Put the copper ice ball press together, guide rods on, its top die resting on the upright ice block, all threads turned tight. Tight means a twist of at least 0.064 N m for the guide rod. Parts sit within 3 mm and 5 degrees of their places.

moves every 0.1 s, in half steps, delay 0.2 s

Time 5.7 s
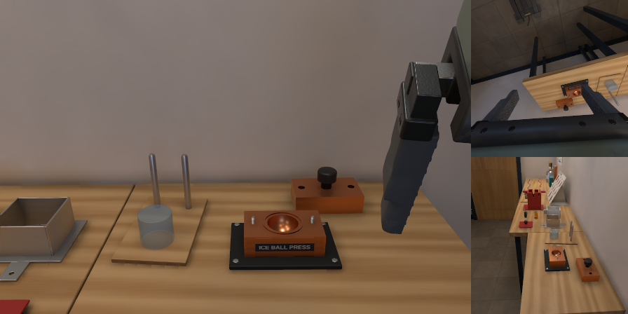C523 R536530295507591541403497523110e578501197

hold
B504500500
B514500500
B527500500
B540500500
B550500500
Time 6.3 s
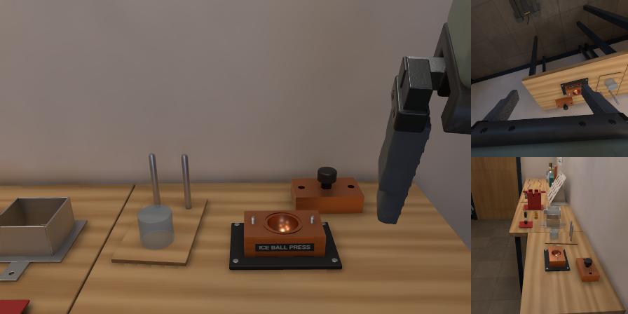C523 R536530298507591541403497523110e579501199

B557501500
B560501501
B561500501
B559500500
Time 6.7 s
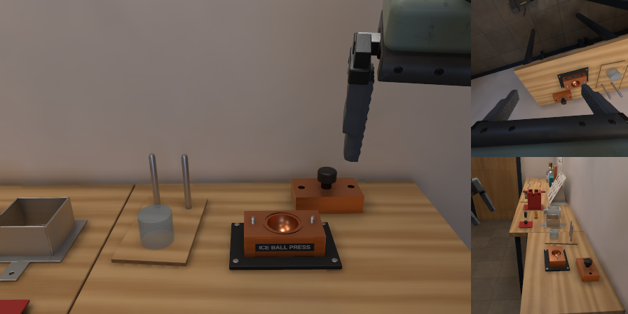C523 R536531321507591541403497523110e579501220

B553500500
B544500500
B534500500
B521500500
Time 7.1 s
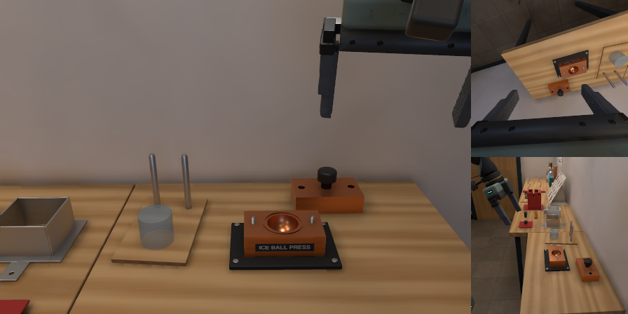C523 R537531346507591541403497523110e580501246

B508500500
hold
hold
hold
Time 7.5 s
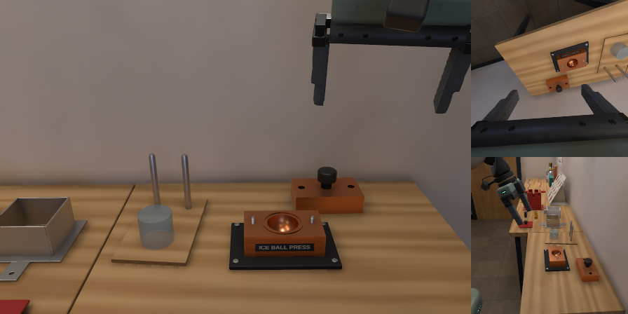C523 R537531354507591541403497523110e580501256

hold
R500500500503542519500
R500500500507584538500
R500500500508598544500
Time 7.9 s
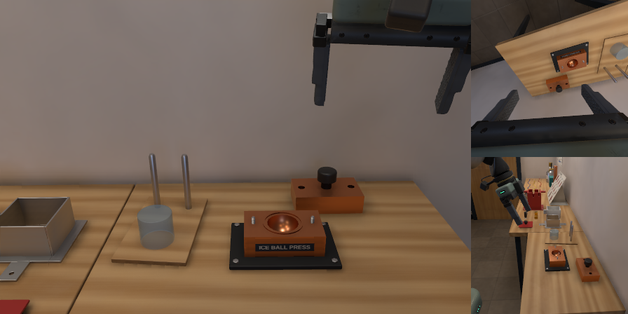C523 R537530354507591541404495527110e580501256

R500500500506598544500
R500500500506598544500
R498502502506592542500
R482510509504562531500
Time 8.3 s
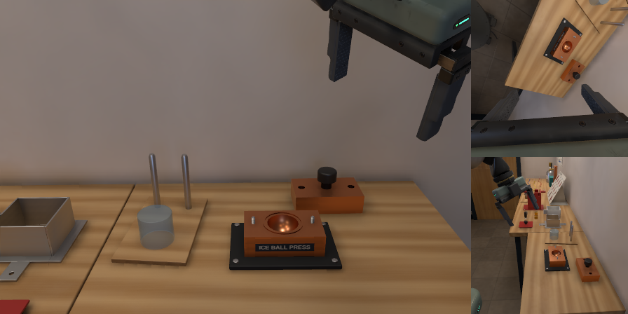C523 R537530354507591541453467582110e579501255

R464522518501530518500
R444536528499520518500
R428546536498522522500
R421550540498526522500
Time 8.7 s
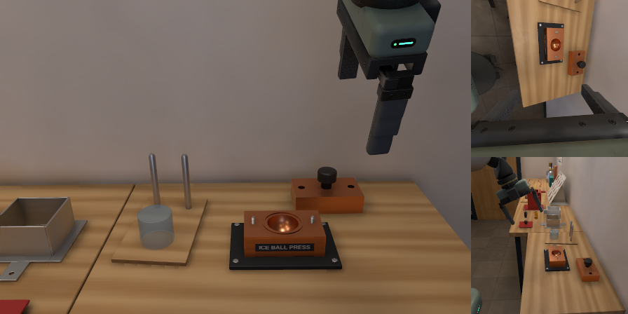C523 R532534357504591540497460591110e577500257

R419550542498526524500
R419550542498526524500
R419552542496526524492
R419552542495524526500
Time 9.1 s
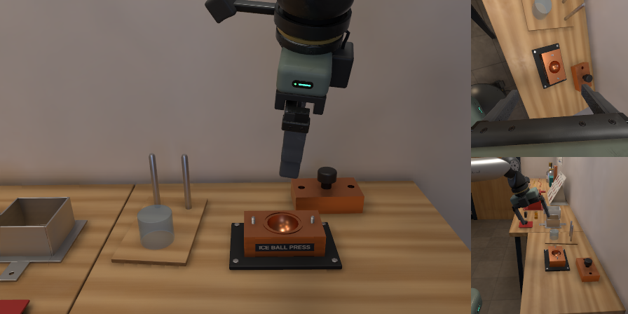C523 R514545366496592538522463590110e572500270

R419550542495524526493
R419548540494526523500
R417550542492526523494
R417550542492526523500
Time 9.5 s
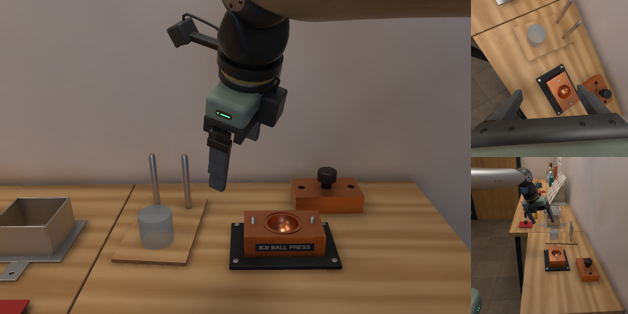C523 R497556375486592536546473585095e566503284

R419548542492526523496
R421546540492524523500
R426544539492522523500
R441534532495518517500
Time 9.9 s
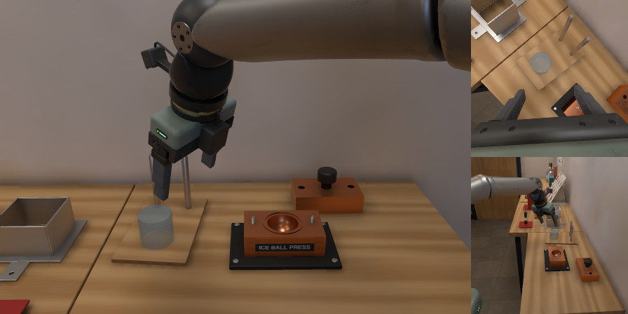C523 R478567384478592533565488575085e557509299

R458524521496514511500
R478510510
hold
hold
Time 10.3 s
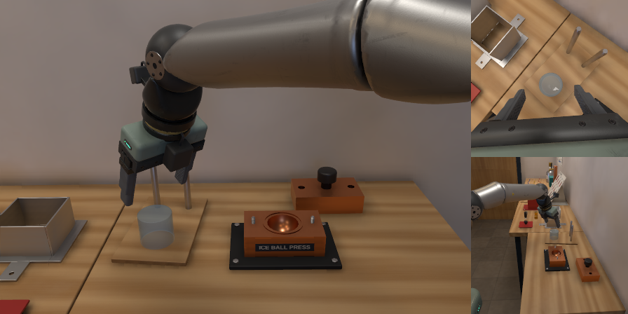C523 R467574390472591532575500566085e549515309

hold
R501526504500500502500
R500552510
R495568515
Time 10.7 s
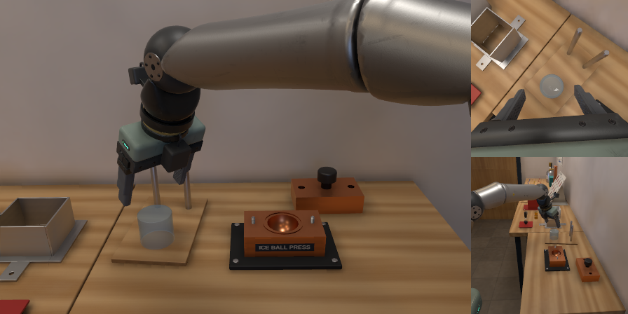C523 R466574390472590532575500566085e549516309

R487568518
R485560517
R487546516
R492526509
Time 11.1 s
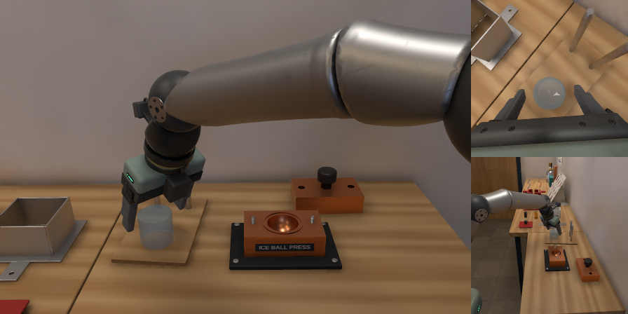C523 R465589393471590532575500566085e547519313

hold
hold
R502500500500500500460
R502500500500500500460
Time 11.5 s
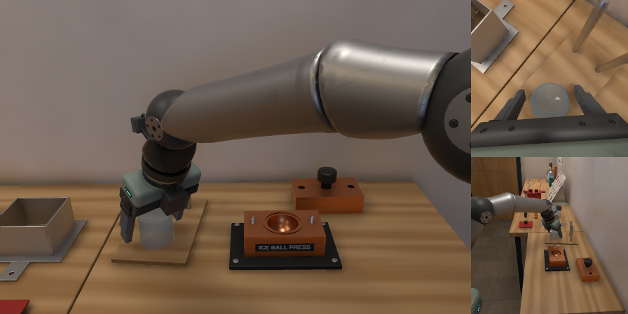C523 R463594395471590532575500566085e545522316

R500498500500500500460
R500498500500500500490
R500500500500500500490
R500500500500500500490
hold
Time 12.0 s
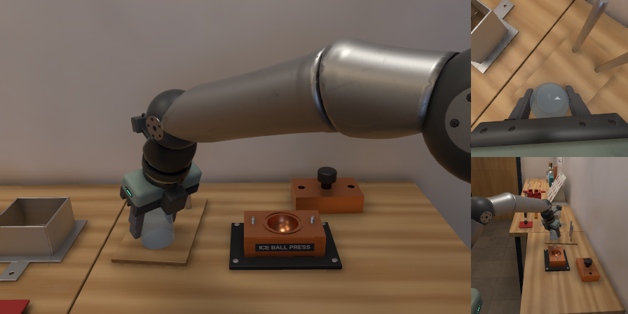C523 R463594395471590532575500566055e545521316

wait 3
R504482501
R514464503500504500500
R538452505500508500500
R559450509500510500500
R576450508500512500500
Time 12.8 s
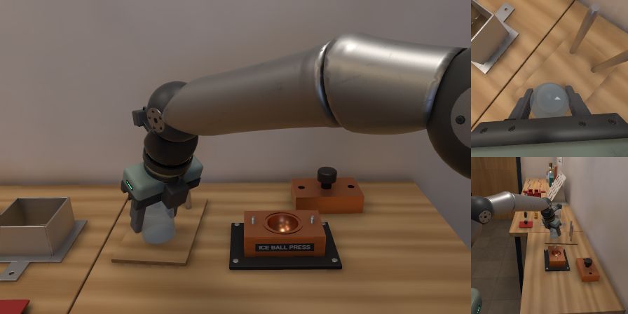C523 R465590395472590533576500565055e546520315

R584456507498512500500
R591464505498512500500
R593472501500514500500
R594480495500514500500
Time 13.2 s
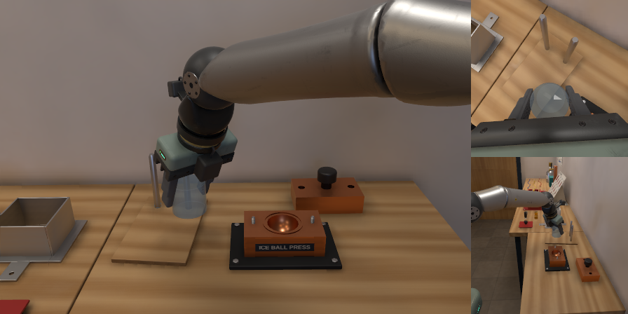C523 R480580397474590535581501559055e554514309

R595490491500512500500
R590502484500512498500
R581512478500512498500
R561518479498510500500
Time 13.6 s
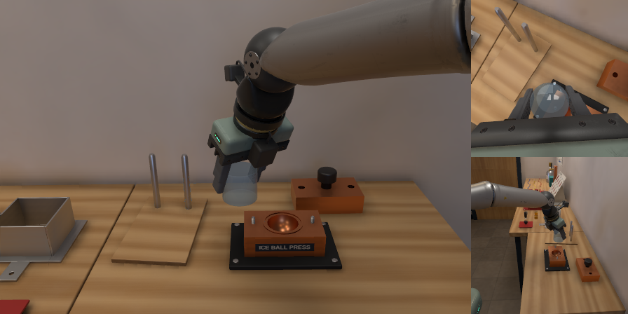C523 R501575396477590537586501550055e564508300

R542518483498506500500
R520510491
hold
hold
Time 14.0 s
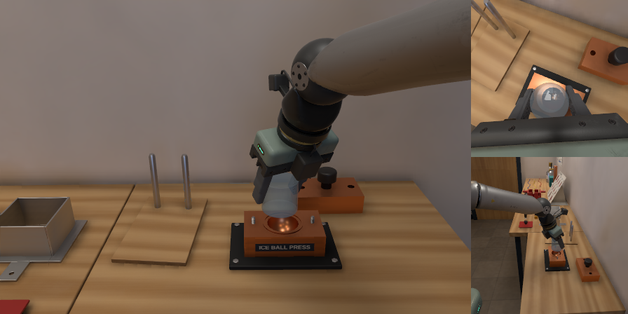C523 R515579392481590538590501544055e568504292

hold
R498512500
R498522500502500500500
R500522502
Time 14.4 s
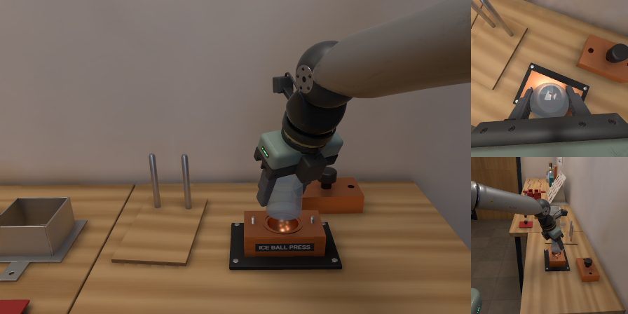C523 R516579392481590538590500544055e568504292

R500514502
R500512500
R500510498
R500506500
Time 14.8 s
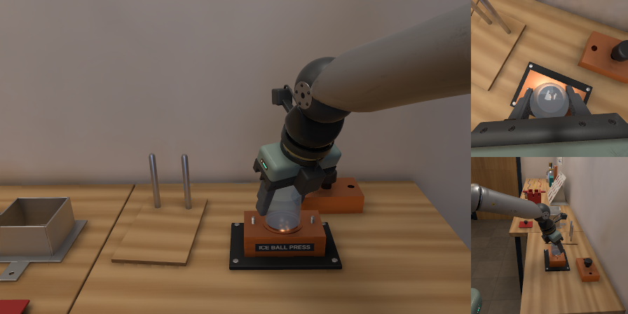C523 R516584392481590539590500544055e568505293

R500502500
hold
hold
R500502500500500500523
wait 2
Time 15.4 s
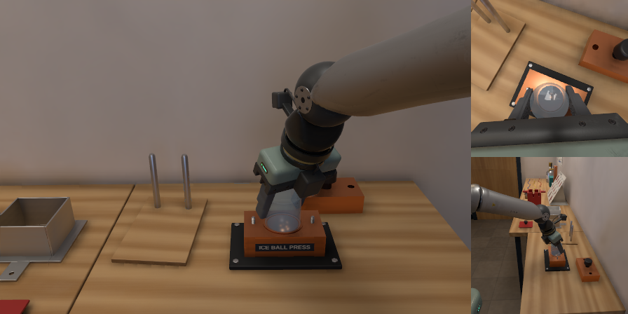C523 R516585392481590539590500544055e568505293

hold
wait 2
R503480496
R503460492500498500500
R501450494500496498500
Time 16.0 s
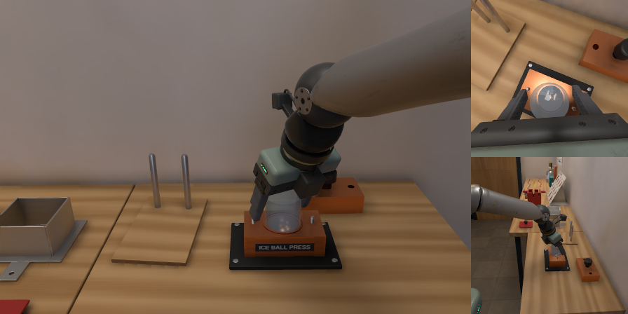C523 R516585392481590539590500544078e568505293

R495452503
R475454524500496500500
R455460547500494500495
R440472560500494500500
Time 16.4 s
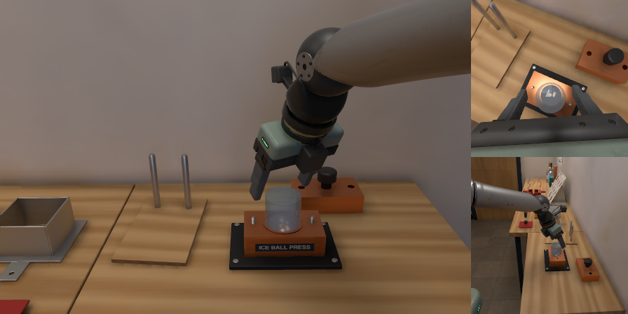C523 R515574392481590539589499546078e569504290

R430476562500494502482
R422482561500492502500
R418488556502492500484
R414494545502494500500
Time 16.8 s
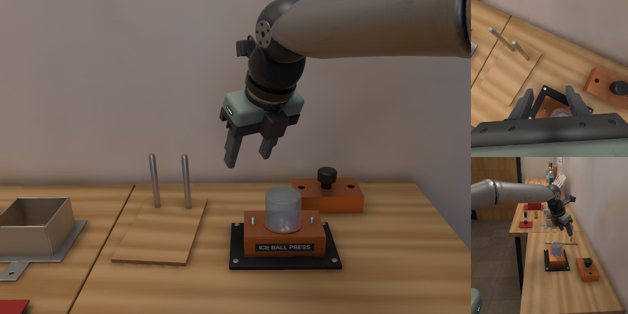C523 R501567405478590537587500550056e563510304

R417498533502494502500
R433500520
R453502510502498500500
R473502503
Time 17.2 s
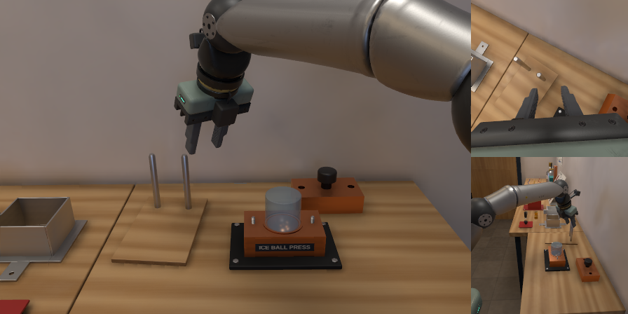C523 R483566414476590536584501554040e552521318

hold
hold
hold
R495516507
R489534514500498500500
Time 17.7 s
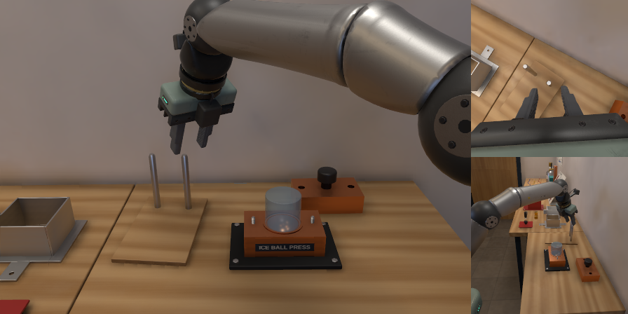C523 R478566414476590537584500555040e547524321

R486550522
R485554524
R486552522
R489540516
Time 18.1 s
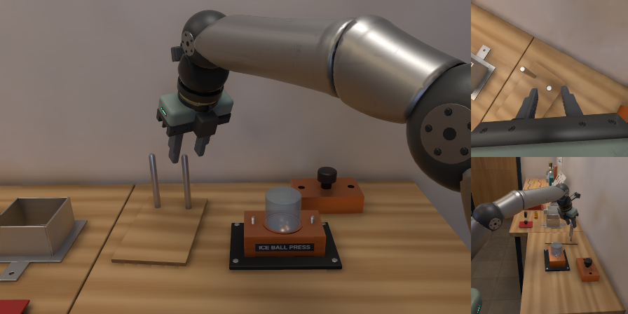C523 R477573417475590537583500556040e546527324

R494522509
hold
hold
R500500498500500500460
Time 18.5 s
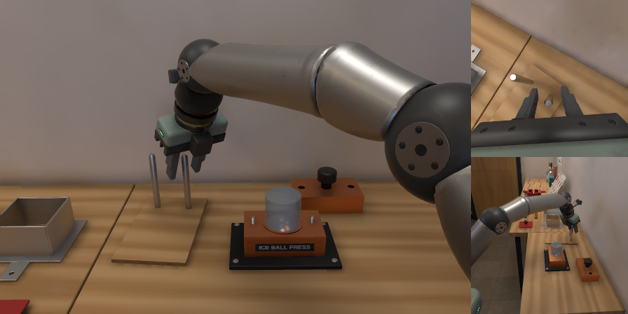C523 R474582421475590537583500556040e543532327

hold
hold
hold
hold
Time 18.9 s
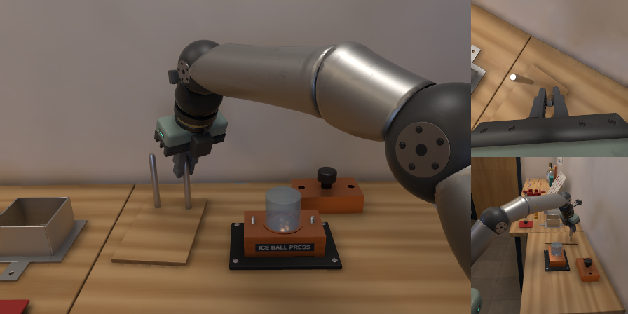C523 R474582421475590537583500556011e543531327

hold
R500480502
R504458501
R529448499500504500500
R557448498500506500500
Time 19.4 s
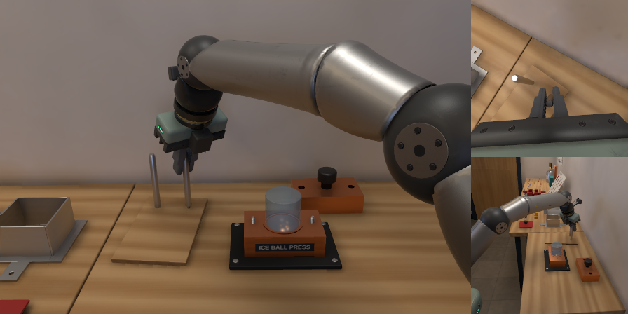C523 R474579421475590537583500556011e543532327

R586456498500508500500
R601470492500508500500
R608480487500508500500
R611486484498510500500
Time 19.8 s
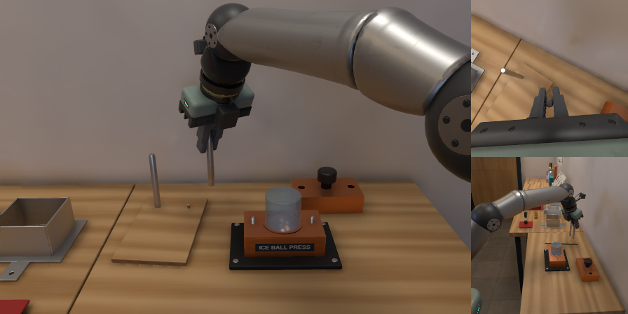C523 R489569420477590538586500551011e550525324

R610490478498510500500
R607492471500508500500
R601494458500508500500
R592498444498510500500
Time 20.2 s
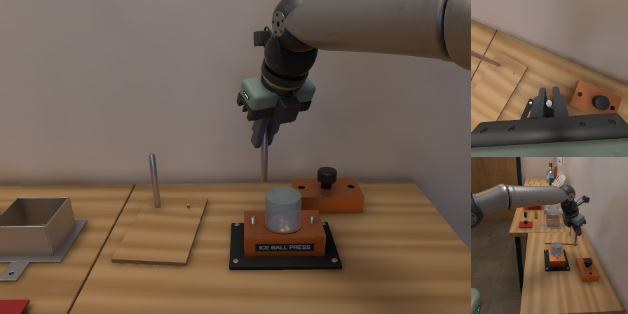C523 R513566416479590539589500545011e563514313

R563502424498510498500
R531506412500508498500
R502506421500506500500
R488504445498504500500
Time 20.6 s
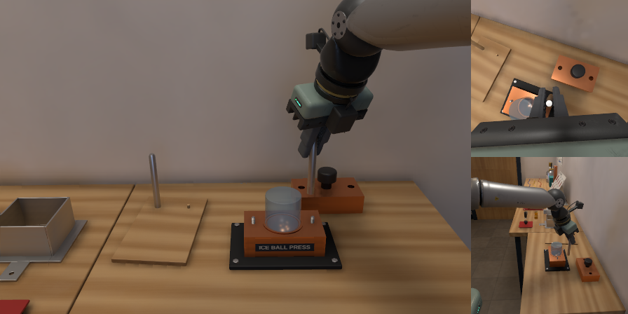C523 R529566402482590541592500539011e571506296

R489502473498502500500
R496500491
hold
hold
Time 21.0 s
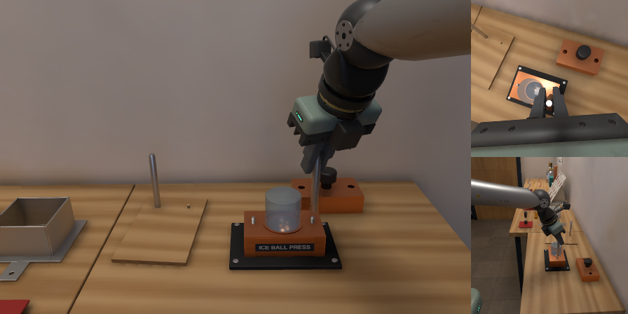C523 R528567392483590541593500537011e572502285

R498506502
R498514502
R498516500
R500512500
R500512500
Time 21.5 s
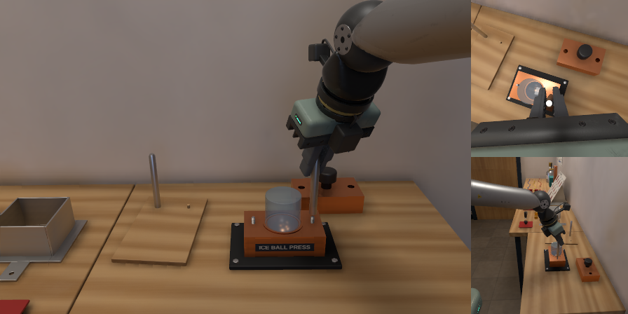C523 R528569392483590541593500537011e572503285

R500512500
hold
hold
R500502500500500500513
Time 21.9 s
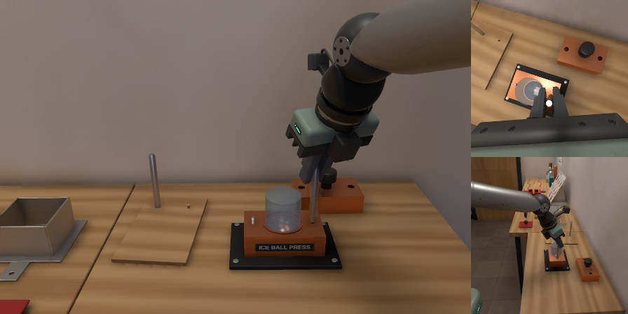C523 R528571392484590541593500537011e572503286

hold
hold
hold
R500500500498500500500
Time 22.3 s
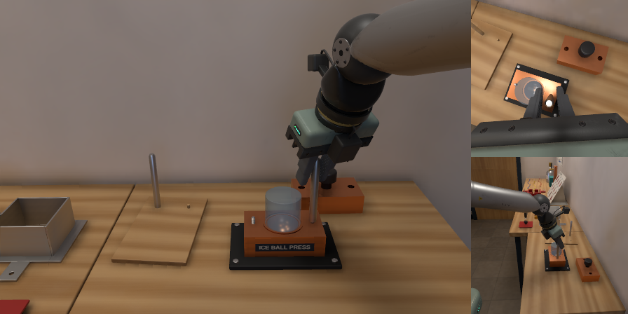C523 R528572392484590541593500537024e572503286

R500502498485496493500
R501502494472492489500
R501504492468490486500
R504502491468488486500
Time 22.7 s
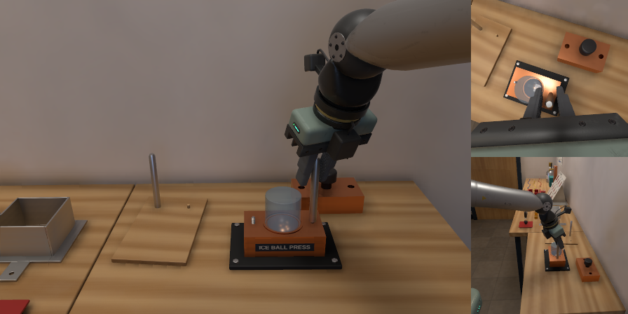C523 R528572391486593534592500539024e571503288

R503502492466490484500
R503502492468484484500
R501502494478450486500
R503500496490414490500
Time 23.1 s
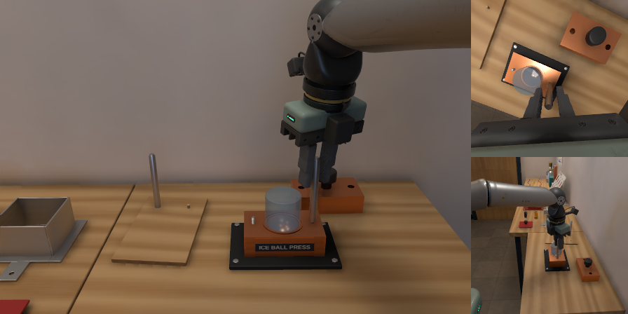C523 R529572390495599509589500546024e569507300

R500500498495398495500
R500502500498394498500
R500502500500394500500
R500500500500394502500
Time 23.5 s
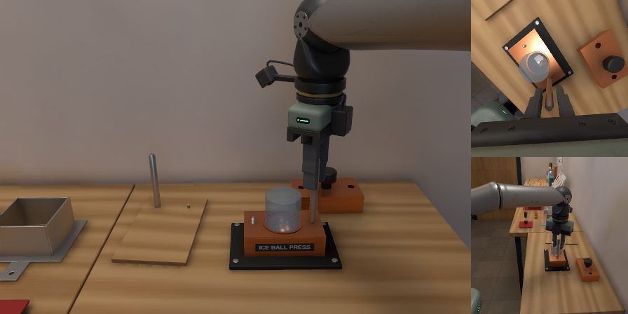C523 R529572389500600500543500590024e569511308

R500500500500396502500
R500500500502396500500
R500500500502394500500
R500500500500394500500
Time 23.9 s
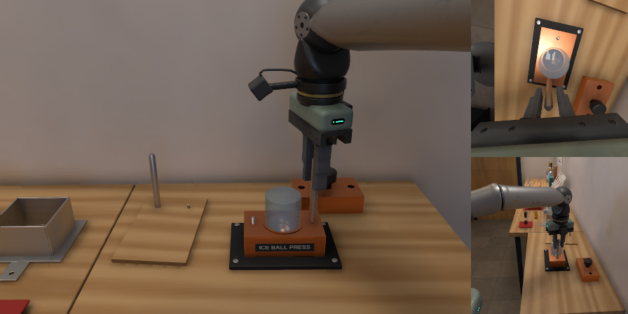C523 R529572389500600500465500594024e571511309

R500500500500396500500
R500500500500396500500
R500500502500394500500
R500500502500398500500e522508514
